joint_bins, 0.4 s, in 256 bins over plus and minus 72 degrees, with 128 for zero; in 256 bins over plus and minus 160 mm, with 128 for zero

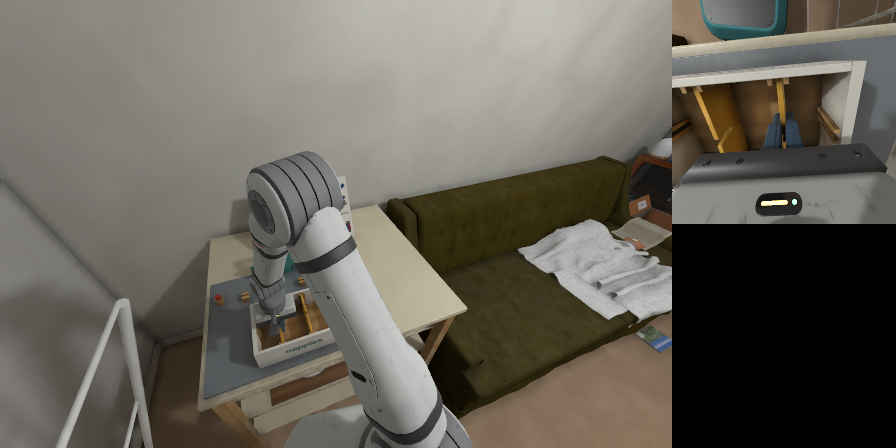R joints -33 34 124 0 22 24, 421 233 68, 0 0 -100, -16 99 0, 5. Torso joints 499. Base. Camera 8 134 782, 77 -14 -62, -18 -98 0

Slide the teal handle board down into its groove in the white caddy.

128 128 128 128 128 128 37 128 128 128 128
